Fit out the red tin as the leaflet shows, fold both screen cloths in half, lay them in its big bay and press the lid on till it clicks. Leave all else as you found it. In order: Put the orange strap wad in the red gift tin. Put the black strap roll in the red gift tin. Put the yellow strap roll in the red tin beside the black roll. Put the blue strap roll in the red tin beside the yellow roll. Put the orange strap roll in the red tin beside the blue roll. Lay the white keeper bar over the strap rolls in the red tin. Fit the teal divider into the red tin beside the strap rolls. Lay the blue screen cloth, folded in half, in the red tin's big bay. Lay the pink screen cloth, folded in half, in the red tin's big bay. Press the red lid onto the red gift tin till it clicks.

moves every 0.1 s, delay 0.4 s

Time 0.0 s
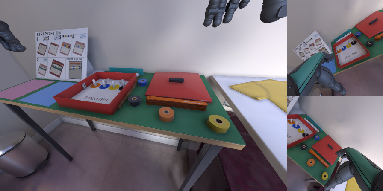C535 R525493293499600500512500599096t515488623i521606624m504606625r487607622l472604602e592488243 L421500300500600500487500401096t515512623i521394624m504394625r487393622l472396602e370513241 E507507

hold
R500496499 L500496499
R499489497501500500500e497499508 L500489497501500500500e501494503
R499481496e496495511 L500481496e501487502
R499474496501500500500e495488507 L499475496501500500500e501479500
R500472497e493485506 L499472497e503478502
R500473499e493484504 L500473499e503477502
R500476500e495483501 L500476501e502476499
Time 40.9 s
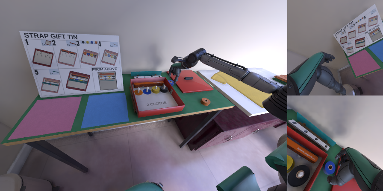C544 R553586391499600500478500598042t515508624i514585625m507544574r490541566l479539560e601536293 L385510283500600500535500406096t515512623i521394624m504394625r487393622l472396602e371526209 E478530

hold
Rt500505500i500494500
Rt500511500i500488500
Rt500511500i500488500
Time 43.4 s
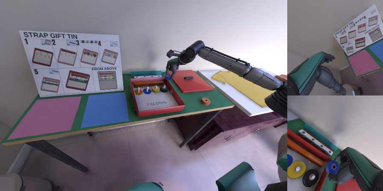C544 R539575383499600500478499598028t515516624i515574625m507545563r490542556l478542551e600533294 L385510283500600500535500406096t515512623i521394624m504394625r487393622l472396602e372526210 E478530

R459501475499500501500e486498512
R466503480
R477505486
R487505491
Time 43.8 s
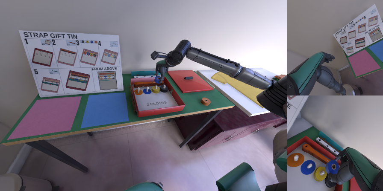C544 R521575372499600500478499598028t515516624i515574625m507545562r490542556l478542551e596534298 L385510283500600500535500406096t515512623i521394624m504394625r487393622l472396602e372526210 E478530

R495503496
hold
hold
R500499500
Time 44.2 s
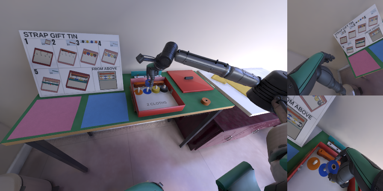C544 R510577366499600500479500598028t515516624i515574625m507545562r490542556l478542551e593533301 L385510283500600500535500406096t515512623i521394624m504394625r487393622l472396602e372526210 E478530

R500502500
R500508500t500512498r500501499
R501512501
R501512501
R501514500
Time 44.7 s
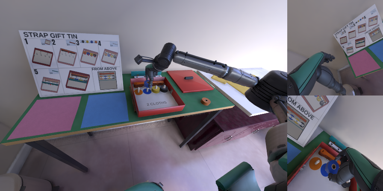C544 R509577365498600500479500598028t515516624i515574625m507545562r490542556l478542551e592534301 L385510283500600500535500406096t515512623i521394624m504394625r487393622l472396602e372526210 E478530

R500516499
R500516500
R500515500
R500510499
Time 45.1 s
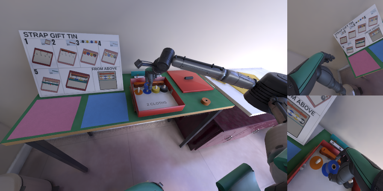C544 R510583366499600499479500598028t515516624i515574625m507545562r490543556l478542551e592536301 L385510283500600500535500406096t515512623i521394624m504394625r487393622l472396602e372526210 E478530

R500504499
hold
R500500500
hold
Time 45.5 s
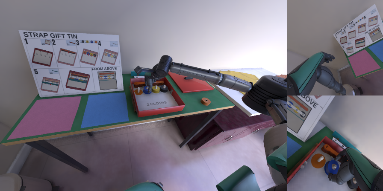C544 R510589366499600499479500598028t515516624i514574625m507545562r490543556l478542551e592538301 L385510283500600500535500406096t515512623i521394624m504394625r487393622l472396602e372526210 E478530

Rt501506499i501494499
Rt500501500i500501500
Rt500499500
Rt500498500i500501500
Rt500498500i500502500
Rt500497500i500503500
hold
Rt500499500i500503500
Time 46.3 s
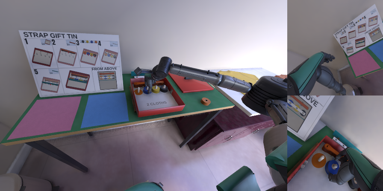C544 R510590366499600500479500598031t514514624i514576625m507545562r490543556l478542551e592538301 L385510283500600500535500406096t515512623i521394624m504394625r487393622l472396602e372526210 E478530

hold
hold
R501495500
R502485500i500502500
R509476498500498500500t500496500i500507500m500499504r500499502l500499501
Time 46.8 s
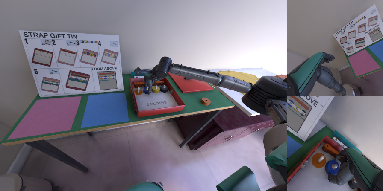C544 R510589366499600500479500598035t514512624i514578625m507545562r490543556l478542551e592538301 L385510283500600500535500406096t515512623i521394624m504394625r487393622l472396602e372526210 E478530

R522471495500494500500i500506500m500499506r500498506l500498505
R534475492500491500500t501497500m500500506r500499504l500499504
R544487491500489500500m500500506r500498504l501498504
R549496491499488500500m500500506r500499505l501499504
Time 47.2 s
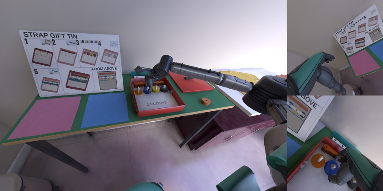C544 R510587366498600500479500598035t514512624i514580625m507545562r490543556l478542551e592537301 L385510283500600500535500406096t515512623i521394624m504394625r487393622l472396602e372526210 E478530

R551499491499488500500l501499504
R551499491500488500500r500501503
R551500490500487500500r500500502
R551500490500487500500
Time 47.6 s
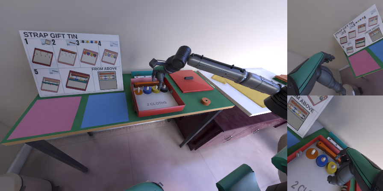C544 R523577363499600500467499594041t515509624i514585625m507544569r490541561l478540555e603534291 L385510283500600500535500406096t515512623i521394624m504394625r487393622l472396602e372526210 E478530

R551500491500487500500
R551500491500488499500e510498472
R551500491500488499500e508501474
R551499491500487500500e506503478
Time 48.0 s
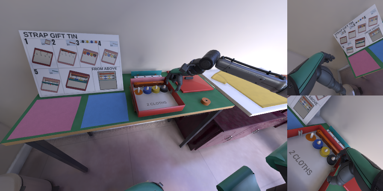C544 R548577358499600500448499586042t515508624i514585625m507544574r490540566l479539559e616531270 L385510283500600500535500406096t515512623i521394624m504394625r487393622l472396602e372526210 E478530

R551500490499487500500e504500482
R550501491500487500500e502500489
R548503492500488499500e501501493
R540504493500490499500e501503496
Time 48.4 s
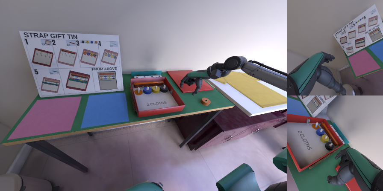C544 R567577355499600500435499576042t515508624i514586625m507544574r490540566l479539559e619531260 L385510283500600500535500406096t515512623i521394624m504394625r487393622l472396602e371526210 E478530

R529504494500492500500
R517503497500495500500
R507503498
hold
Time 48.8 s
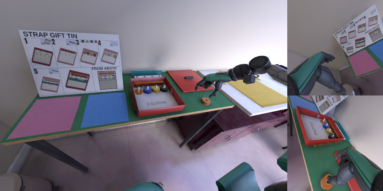C544 R589577350499600500422499563042t515508624i514586625m507544574r490540566l479539559e620530254 L385510283500600500535500406096t515512623i521394624m504394625r487393622l472396602e372526210 E478530

hold
hold
R500507500
R500515501
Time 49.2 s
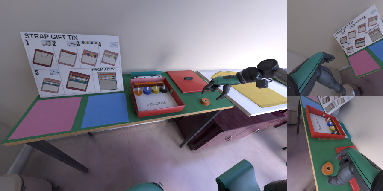C544 R597580349499600500418499557042t515508624i514586625m507544574r490540566l479539559e620532254 L385511283500600500535500406096t515512623i521394624m504394625r487393622l472396602e371526210 E478530

R501519501
R501520500
R500517500
R500513500
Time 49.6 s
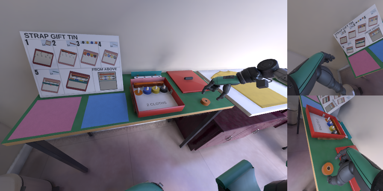C544 R597581349499600500418499557042t515508624i514586625m507544574r490540566l479539559e620532254 L385510283500600500535500406096t515512623i521394624m504394625r487393622l472396602e371526210 E478530

R500507499
hold
hold
Rt500503500i501497500
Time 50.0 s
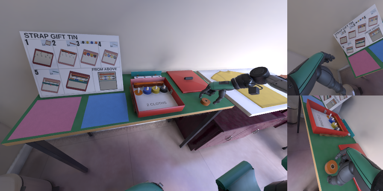C544 R597589349499600500418499557042t515508624i514586625m507544574r490540566l479539559e620532255 L385510283500600500535500406096t515512623i521394624m504394625r487393622l472396602e371526209 E478530

Rt500509500i501491500
Rt500512500i501488500
Rt500511500i500488500
Rt500509500i500488500
Rt500501500i500497500
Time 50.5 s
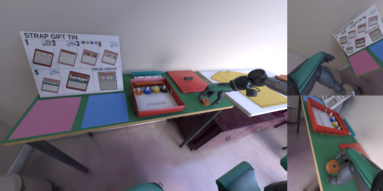C544 R597591349499600500418499557041t515509624i515585625m507544574r490540566l479539559e620532255 L385510283500600500535500406096t515512623i521394624m504394625r487393622l472396602e371526210 E478530

Rt501505499i501494499m500499498r500501498l500501499
Rt501510498i502491498m500500497r500500497l501500497
Ri501491498m500500497l501500497
Rt500514498i501487498m500500497r500500497l501500497
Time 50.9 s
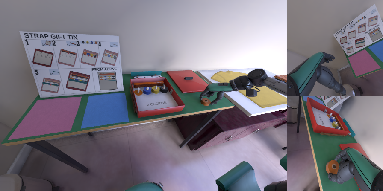C544 R597591349499600500418499557028t515517625i515575626m507544574r490540566l479539559e620532255 L385511283500600500535500406096t515512623i521394624m504394625r487393622l472396602e371526210 E478530

R500500500t500513498m500500497r500500497
Rm500500497r500500497l500500498
Rm500500497r500500497l500500498
R500498500
R499490500m500500497r499501497l500501498
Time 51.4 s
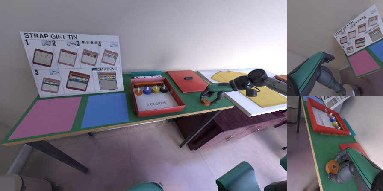C544 R597591349499600500418499557027t516517624i515575625m507544570r491540563l479539556e620532255 L385511283500600500535500406096t515512623i521394624m504394625r487393622l472396602e371526209 E478530

R496479500
R486469501500501500500
R474465503500503500500m500501498r500501499l500501499
R461474505500504500500
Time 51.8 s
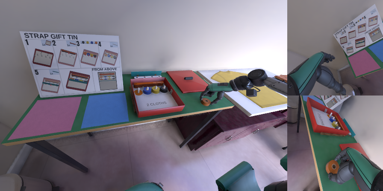C544 R597590349499600500418499557027t515517624i515574626m507544566r491540559l479539553e620532255 L385511283500600500535500406096t515512623i521394624m504394625r487393622l472396602e371526209 E478530

R452486506500505500500
R448495506500505500500r500501499l500501499
R447498506500505500500
R447499506500505501500
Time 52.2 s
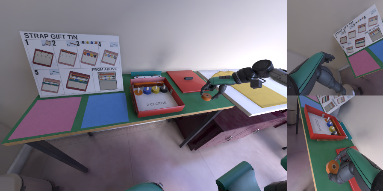C544 R589577350499600501419499559027t515517624i515574626m507545563r490541557l479541552e620531255 L385510283500600500535500406096t515512623i521394624m504394625r487393622l472396602e371526210 E478530

R446500507500505501500
R447500507500505500500
R447500506500505500500
R447499506500506501500
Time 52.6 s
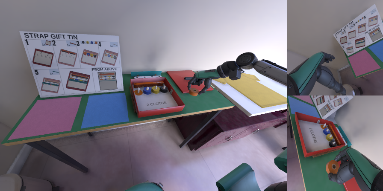C544 R567575353500600500424500565027t515517624i515574626m507545563r490542556l478542551e618530262 L385511283500600500535500406096t515512623i521394624m504394625r487393622l472396602e371526209 E478530

R447499506500506501500
R447500506501505500500
R447500506501505500500e476502535
R448499507500505500500e471499536
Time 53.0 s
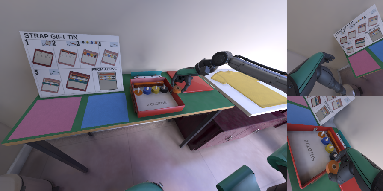C544 R547575356499600499428500570027t515517624i515574626m507545563r490542556l478542551e615531272 L385510283500600500535500406096t515512623i521394624m504394625r487393622l472396602e371526209 E478530

R448499507500506500500
R449502506500505500500
R453504505501505500500
R464504504501504500500
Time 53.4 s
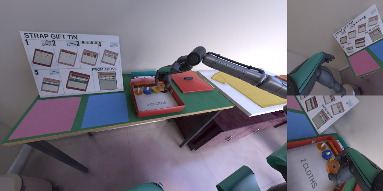C544 R524576359499600499434500575027t515517624i515574626m507545563r490542556l478542551e606533287 L385510283500600500535500406096t515512623i521394624m504394625r487393622l472396602e371526209 E478530

R476504503
R488502501500501501500
hold
hold
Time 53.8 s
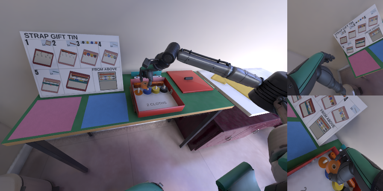C544 R500576362499600499441500581027t515517624i515574626m507545563r490542556l478542551e589534303 L385511283500600500535500406096t515512623i521394624m504394625r487393622l472396602e372526209 E478530

R501500500
hold
hold
R501500500
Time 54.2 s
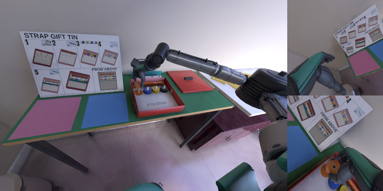C544 R495577362499600499442500582027t515517624i515574626m507545563r490542556l478542551e587535305 L385511283500600500535500406096t515512623i521394624m504394625r487393622l472396602e371526209 E478530

hold
hold
hold
R501505500
R501511500
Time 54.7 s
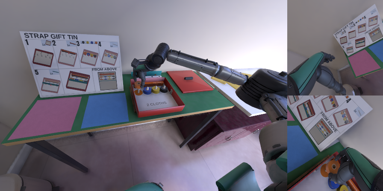C544 R495578363499600499442500582027t515517624i515574626m507545563r490542556l478542551e587535305 L385511283500600500535500406096t515512623i521394624m504394625r487393622l472396602e371526209 E478530

R501514500e502501499
R500513500
R500513500
R500515499
R500516499
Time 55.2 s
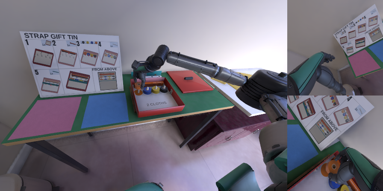C544 R496580363499600499442500582027t515517624i515574626m507545563r490542556l478542551e587535305 L385511283500600500535500406096t515512623i521394624m504394625r487393622l472396602e371526209 E478530

R500514500
R500508500
hold
hold
